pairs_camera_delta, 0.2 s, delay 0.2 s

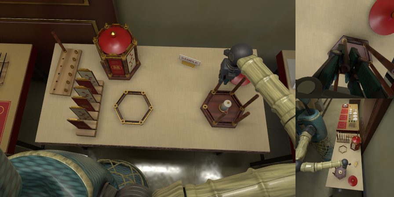R 365 -97 1130, 1 33 94, 99 12 -5, 13. Base. Camera 1252, -1 -34 -94

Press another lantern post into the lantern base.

position x=+0 y=+3 z=+5 grip=-13 | base forward=+0 left=+0 turn_left=+0.0
